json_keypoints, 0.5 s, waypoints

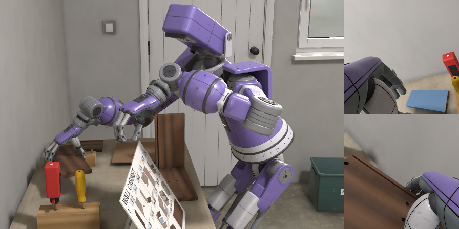R 649 -101 105, 3 1 -100, 100 7 3, 96, tips 15 -17 119, 22 113 120, 4 113 121, -13 112 119. L 520 321 323, 25 6 -97, -93 -25 -26, 34, tips 15 -22 124, 21 -71 125, 4 -71 125, -13 -71 121. Base. Camera 845 1588 791, -33 -90 -29, -94 35 -1
{"right": {"points": [645.6, -102.4, 224.8, 591.5, -105.8, 103.0, 707.2, -97.2, 106.7], "thumb": [14.8, -17.4, 119.4], "index": [21.6, 113.3, 119.7], "middle": [4.4, 112.8, 121.0], "ring": [-12.6, 112.4, 119.1]}, "left": {"points": [490.5, 313.1, 439.2, 495.1, 313.9, 316.3, 545.6, 327.4, 330.2], "thumb": [15.4, -22.0, 124.4], "index": [20.5, -70.9, 125.2], "middle": [3.9, -71.3, 125.1], "ring": [-12.6, -71.3, 121.1]}, "base": [0.0, 0.0, 0.000]}

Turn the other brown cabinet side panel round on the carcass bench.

{"right": {"points": [681.7, -111.7, 181.2, 628.0, -98.6, 59.9, 740.6, -126.4, 62.6], "thumb": [13.2, 3.3, 123.5], "index": [21.2, 99.6, 123.5], "middle": [4.4, 106.4, 122.4], "ring": [-12.4, 102.5, 122.1]}, "left": {"points": [490.2, 313.2, 439.3, 494.7, 313.9, 316.3, 545.5, 327.4, 330.3], "thumb": [15.6, -21.7, 124.4], "index": [20.5, -71.8, 125.1], "middle": [3.9, -71.4, 125.0]}, "base": [-0.4, -0.4, 0.000]}
